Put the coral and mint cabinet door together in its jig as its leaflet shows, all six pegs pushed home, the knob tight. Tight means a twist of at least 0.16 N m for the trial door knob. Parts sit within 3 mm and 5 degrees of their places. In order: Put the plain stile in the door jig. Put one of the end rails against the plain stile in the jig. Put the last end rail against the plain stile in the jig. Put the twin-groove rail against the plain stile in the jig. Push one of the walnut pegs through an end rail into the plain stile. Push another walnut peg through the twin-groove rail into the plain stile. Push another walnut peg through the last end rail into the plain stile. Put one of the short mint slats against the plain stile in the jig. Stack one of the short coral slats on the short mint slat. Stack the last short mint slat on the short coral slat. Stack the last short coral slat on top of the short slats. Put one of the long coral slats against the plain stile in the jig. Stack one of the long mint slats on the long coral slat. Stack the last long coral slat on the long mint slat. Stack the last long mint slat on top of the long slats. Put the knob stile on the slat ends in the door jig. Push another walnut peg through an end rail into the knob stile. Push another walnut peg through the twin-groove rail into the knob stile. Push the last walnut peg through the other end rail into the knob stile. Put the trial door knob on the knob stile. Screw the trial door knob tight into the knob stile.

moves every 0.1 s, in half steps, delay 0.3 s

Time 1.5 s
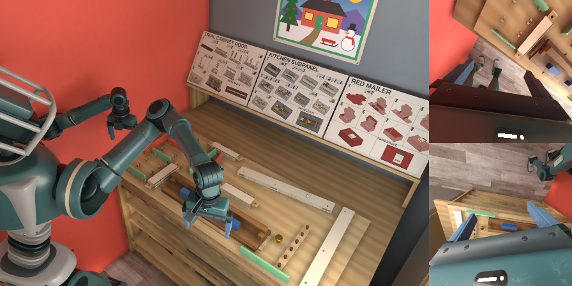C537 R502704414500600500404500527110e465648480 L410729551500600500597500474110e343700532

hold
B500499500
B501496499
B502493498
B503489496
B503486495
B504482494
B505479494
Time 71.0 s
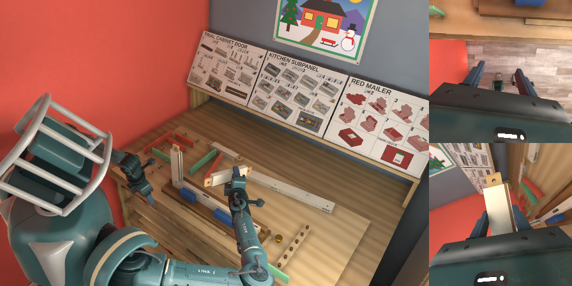C537 R528724497499516599483597484049e531700369 L439759498516597519566504425066e363699519

R509506490500518534500
R510508488500518534500
R510510488500518534500
R510510486501520532500
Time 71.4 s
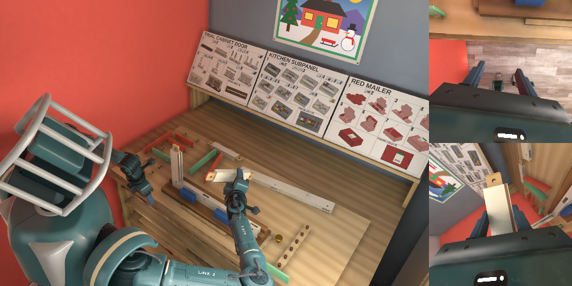C537 R530725495509516598458590489049e531701367 L439759498516597519566504425066e363699519

R512510487499520531500
R513514485498520533500
R513516485500520534500
R511516485501520532500
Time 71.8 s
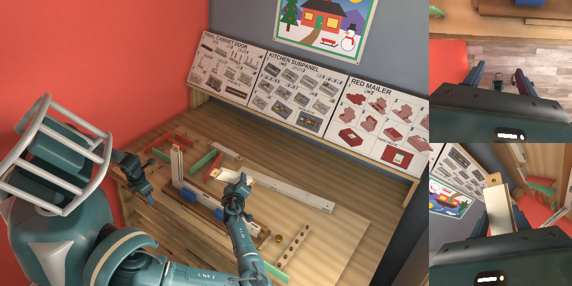C537 R532727492519519596436577497049e530703366 L439759498516597519566504425066e363699519

R512516483499520531500
R512518481499522531500
R514520481499522531500
R515520479499522531500
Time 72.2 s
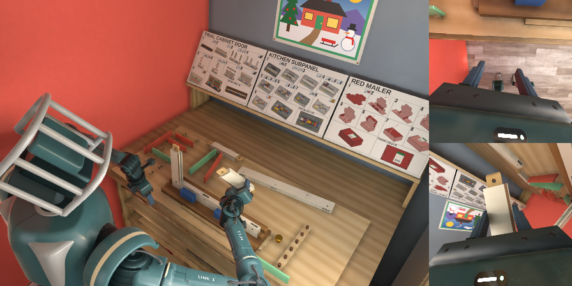C537 R535731488529525592418557510049e530704364 L439759498516597519566504425066e363699519

R515520477500524529500
R515522477500524529500
R516522476500524529500
R516522474500526529500
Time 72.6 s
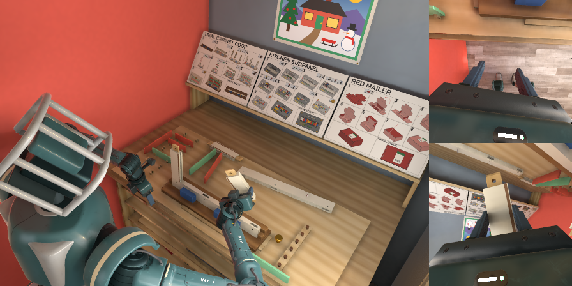C537 R537735484537532587411540523049e529706363 L439759498516597519566504425066e363699519

R516522474498526527500
R517522472498528527500
R517522472499528525500
R517522470501528525500
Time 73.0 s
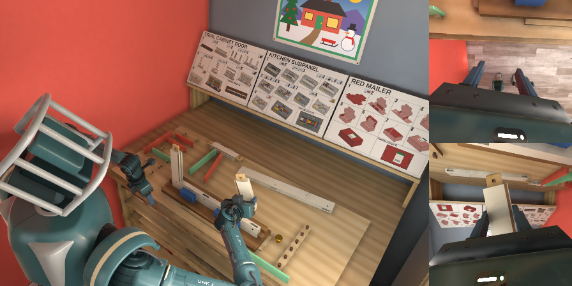C537 R541740478546542578411518542049e529707361 L439759498516597519566504425066e363699519

R517518472499526523500
R514518475499522518500
R508510486499514510500
R504502495
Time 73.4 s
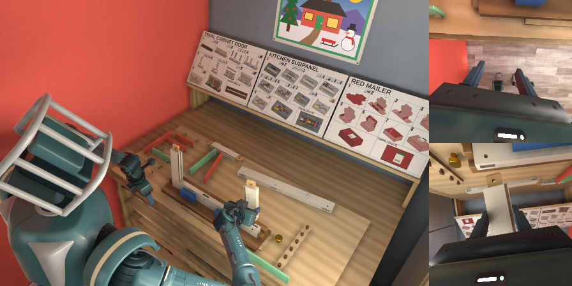C537 R545745471552551568420503559049e528709360 L439759498516597519566504425066e363699519

hold
hold
hold
hold
hold
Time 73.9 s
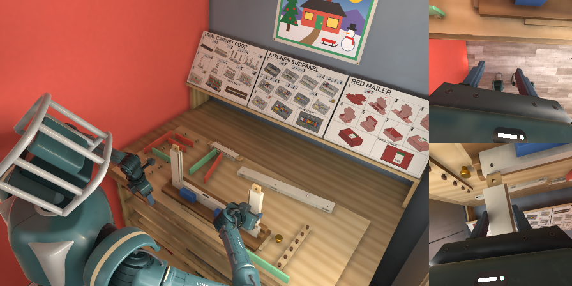C537 R546745470554552566422501563049e528709360 L439759498516597519566504425066e363699519

R499498502
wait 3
R510504509501500502500
R517508520e503496518
R516510517501502502500e501500517
R510512509
R503516503
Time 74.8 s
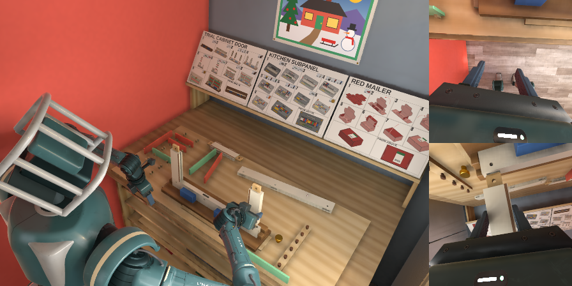C537 R547746472553553566422500563049e529709362 L439759498516597519566504425066e363699519

R500516500
R498510499
R500504500
hold
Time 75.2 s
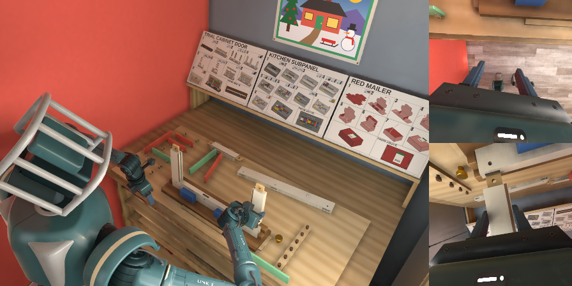C537 R549749474553553566423499563049e528710363 L439759498516597519566504425066e363699519

R500500500
R500500500
R500510500
R500520500
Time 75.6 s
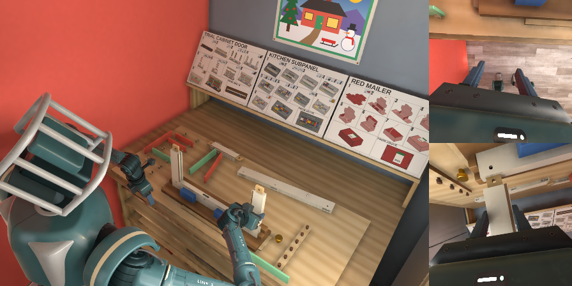C537 R549750474553553566423499563049e528710364 L439759498516597519566504425066e363699519

R500524500
R498522499
R498518499
R500514500
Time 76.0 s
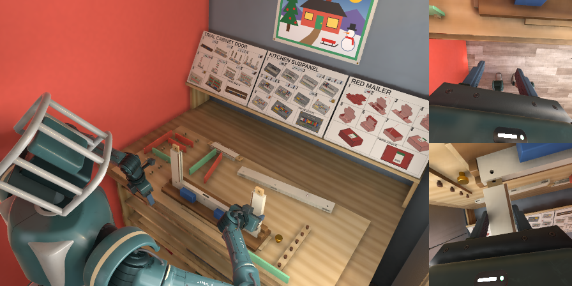C537 R549754474553553566423499563049e528712364 L439759498516597519566504425066e363699519

hold
R500504500
hold
hold
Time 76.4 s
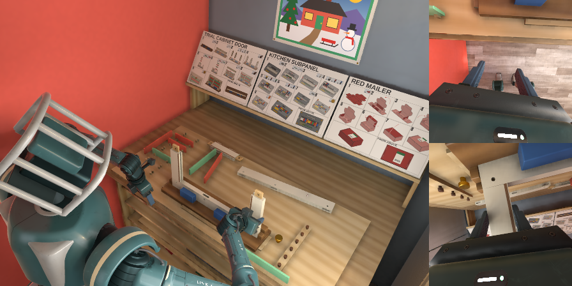C537 R549756474554552566423499563049e527713364 L439759498516597519566504425066e363699519

R500504500500500500517 L500470500500500500503
R499504498 L500438500
R488496484 L502416501
R478486470 L500414500
R471480464 L500418500
R471478464 L500434500
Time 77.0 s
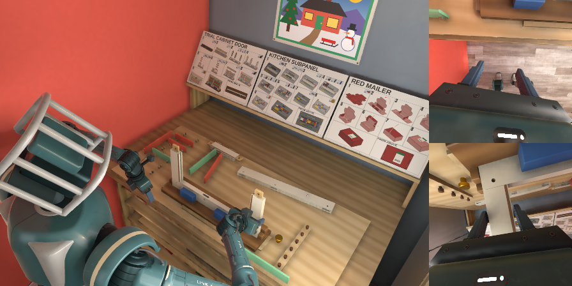C537 R548756473554553566423500563065e527713363 L439751498516597519566504425069e363695520

R474474463e503476470 L500462500
R475472465 L500486500
R483482480
R493494494
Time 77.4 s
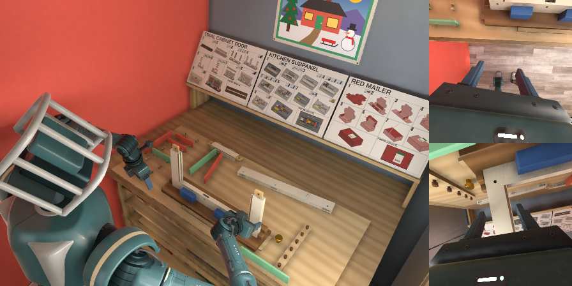C537 R542752466553553566423499563066e527710356 L439735498516597519566504425069e364689520

R500500500
hold
B501500499
B505503493
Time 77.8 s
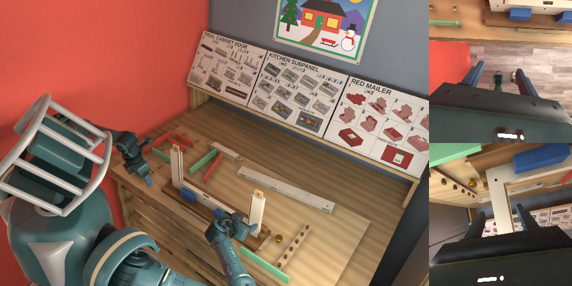C537 R539749462554553566423499563066e527708353 L439734498516597519566504425069e364689520

B511507482
B519512469
B527516456
B535520445
B540522436
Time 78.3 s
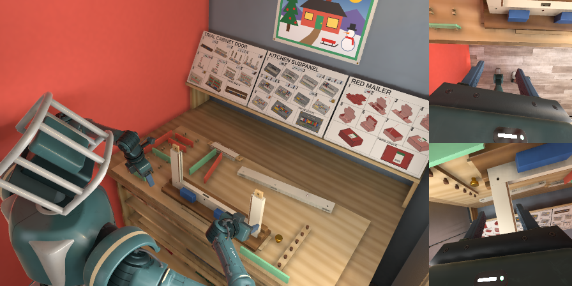C537 R542749460556552564425499566066e526708352 L443734500516597519563504423069e371689527

B544524430
B546525425
B547526424
B547526425
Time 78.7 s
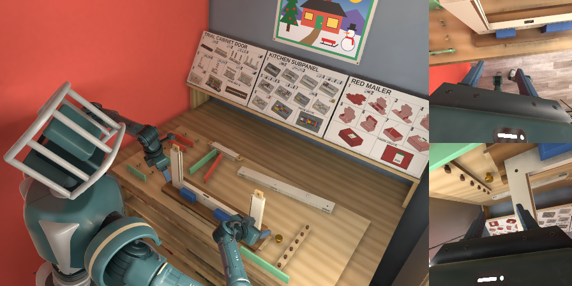C537 R554749453566552554437499578066e519708349 L463734509519597516549504413069e399689549

B545524429
B541522434
B536520441
B529517452
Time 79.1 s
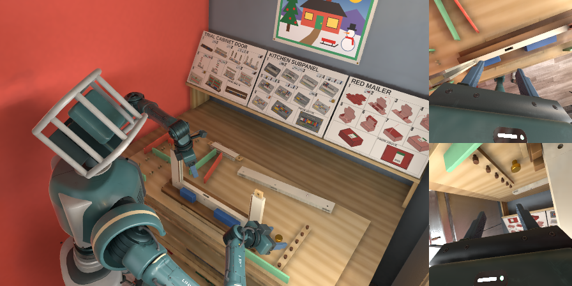C537 R569749439577553536459499591066e511708347 L495734515522597510526504404069e438689568

B522513464
B514508477
B506504490
hold
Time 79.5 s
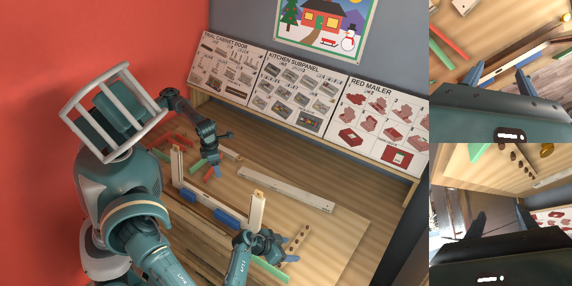C537 R577749428582553524473499596066e505708346 L515734515524597507511504401069e466689576

hold
hold
hold
hold
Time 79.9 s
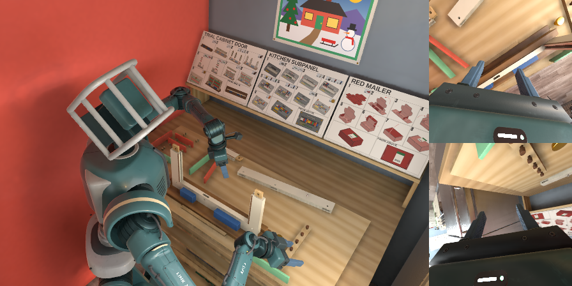C537 R577749427582552522474499597066e504708346 L517734514524597506509504401069e469689577

hold
L512506514494488498500
L526510531489476497500
L533514541487470496500
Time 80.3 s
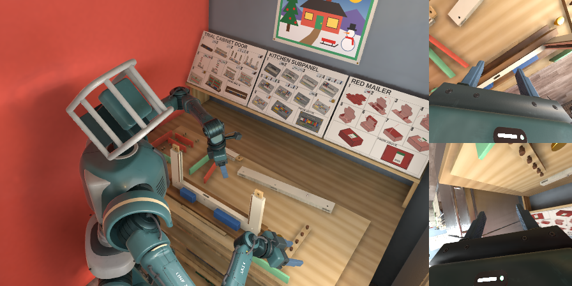C537 R577749427582552522474499597066e504708346 L517734515524597506510504401069e469689577

L535514542485468495500
L537514543485466495500
L535516544485466495500
L532516545484466497500
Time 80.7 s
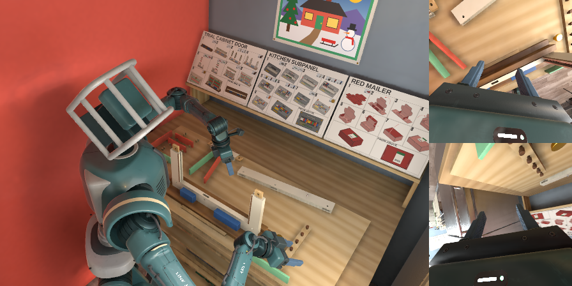C537 R577749427582552522474499597066e504708346 L523737522526597502529494405069e464691580

L532516545484466497500
L530514545484468497500
L528516546484468497500
L527516548484466497500
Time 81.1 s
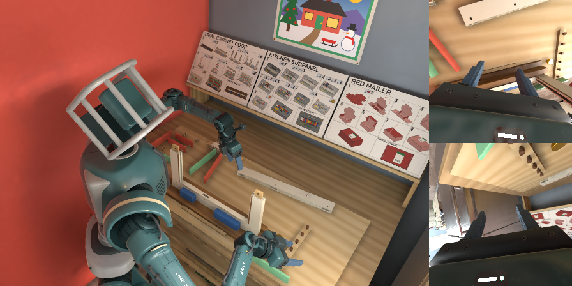C537 R577749427582552522474499597066e504708346 L532741533528596497555482418069e460694582

L527518548484466499500
L527518548484468499500
L525518547484468499500e488502505
L521518548484468499500
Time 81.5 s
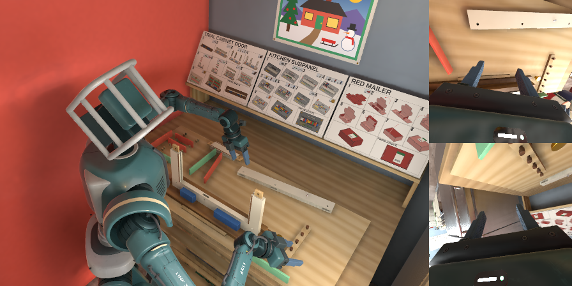C537 R577749427582552522474499597066e504708346 L537744541530595493571473434069e457697583

L518518549483468501500
L518520551483468501500
L518520551483468501500
L514520550483468501500
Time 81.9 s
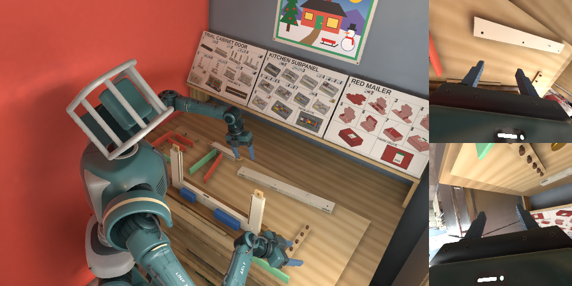C537 R577749427582552522474499597066e504708346 L542748552531594488584467457069e454698584

L510522551480468502500
L507522554480468502500
L505522552482468503500
L501522551482468503500
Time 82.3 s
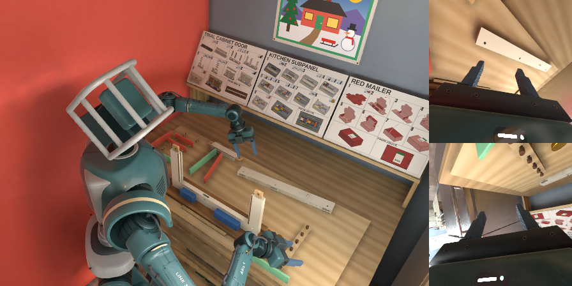C537 R577749427582552522474499597066e504708346 L545753564534593482592464487069e453700584

L498522549482468503500
L493522552482468505500
L491524552482470505500
L487522550482470505500
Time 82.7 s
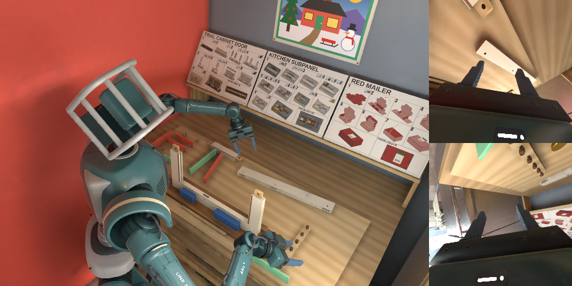C537 R577749427582552522474499597066e504708346 L545758575536591478593467514069e451703584

L483522549480468504500
L480522546479468506500
L478524546481470507500e489500503
L474524544481472507500
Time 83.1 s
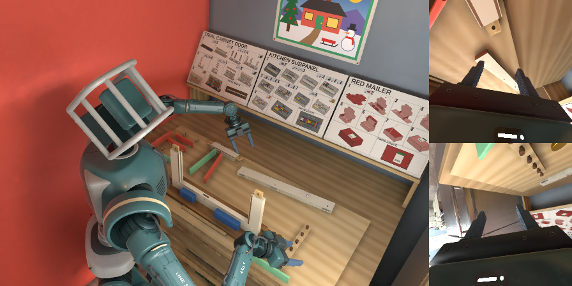C537 R577749427582552522474499597066e504708346 L542762586538589474588474540069e449705585

L470522543481470507500
L467522540479470508500
L466520538481470509500
L467518534481474507500
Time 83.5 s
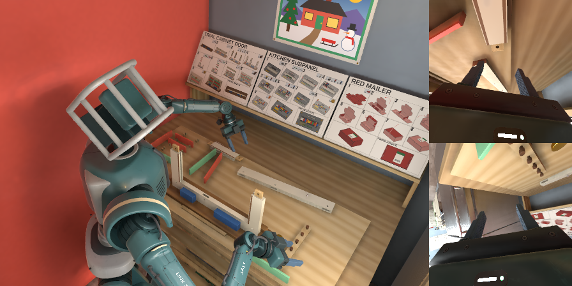C537 R577749427582552522474499597066e504708346 L536767595539587469578486561069e447706585

L470516529484478506500
L482510518490486505500
L494504507
hold
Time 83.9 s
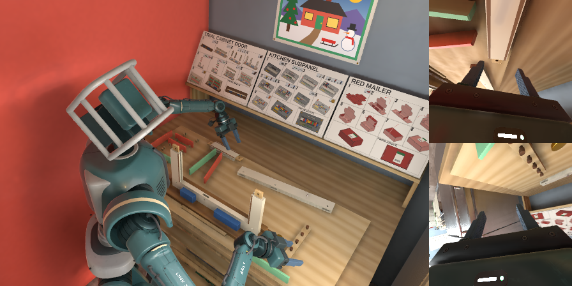C537 R577749427582552522474499597066e504708346 L530771601541585466567498574069e444707586

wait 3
L498500499
hold
L498500499
hold
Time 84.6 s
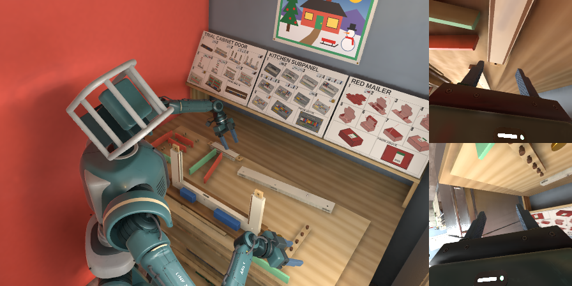C537 R577749427582552522474499597066e504708346 L530771602540585465565500576069e444707586

hold
L490518499
L482536499
L481542501
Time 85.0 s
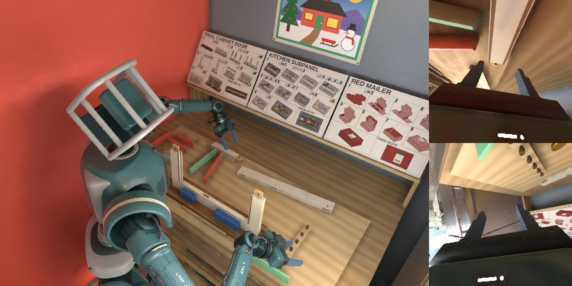C537 R577749427582552522474499597066e504708346 L529771602540585465565500576069e444707586

L489538501
L496536499
L498532499502498501500
L500520500
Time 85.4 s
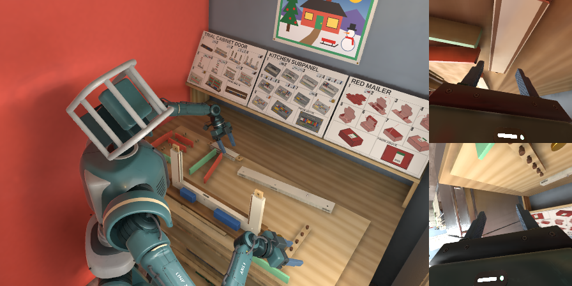C537 R577749427582552522474499597066e504708346 L526779602540585465565500576069e442710585

L500508500500500500500
L501506498500500500460
L500500500500500500460
L499498502500500500460
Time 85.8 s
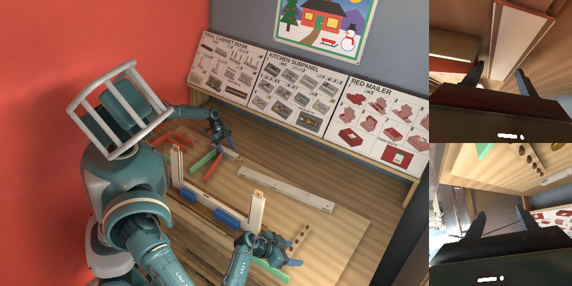C537 R577749427582552522474499597066e504708346 L526783602540585466565500576069e443712584

L499500502500500500460
L500500500500500500460
L500500500500500500490
L500492500500500500490
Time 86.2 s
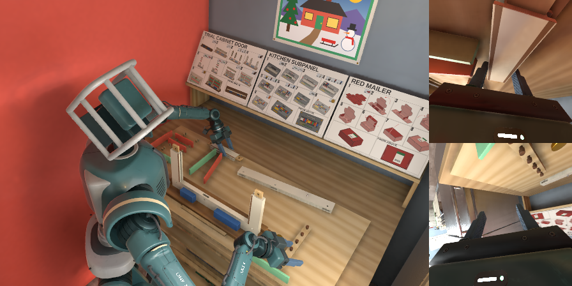C537 R577749427582552522474499597066e504708346 L526783602540585466564500576050e443712584

L500476500500500500490
L500454500
L500434500
L500442500
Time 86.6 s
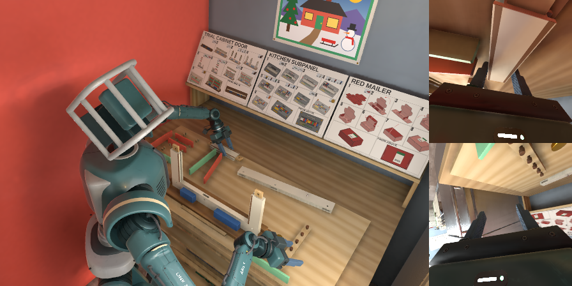C537 R577749427582553522474499597066e504708346 L526781602540585466564500576049e442711585

L500468500
hold
hold
hold
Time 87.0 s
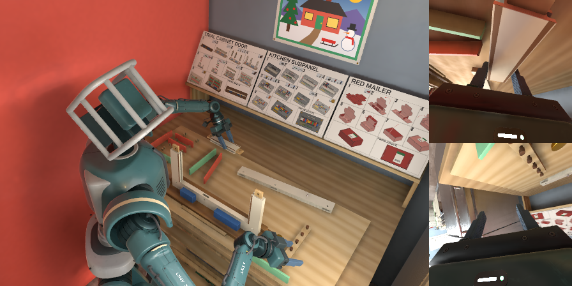C537 R577749427582552522474499597066e504708346 L526771602540585466565500576049e439707587

L501474498
L501450498e491474508
L500438500
L500448500
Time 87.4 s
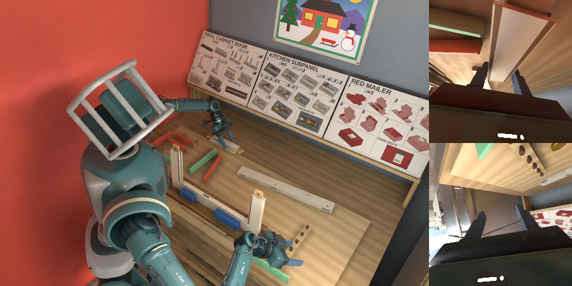C537 R577749427582553522474499597066e504708346 L526769602540585466564500576049e439706587

L499468502
L500488500
hold
hold
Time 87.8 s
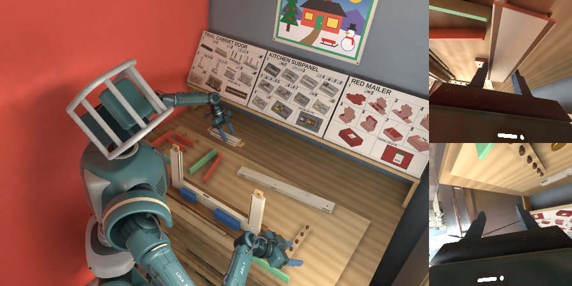C537 R577749427582552522474499597066e504708346 L526759602540585466564500577049e437701588

B499499500
B496497502
B490491506
B483485511
B477479514
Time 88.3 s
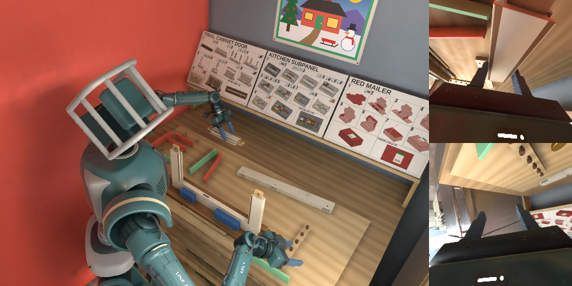C537 R577749427582553522474499597066e504708345 L526759602540585466564500576049e436702588

B472474517
B467469520
B463466523
B461464524
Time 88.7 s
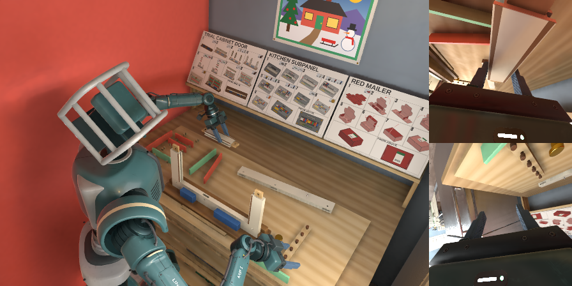C537 R571749422581553525471499596066e501708338 L513759595542585468561500579049e425702577

B461463524
B462464524
B463466523
B466469521
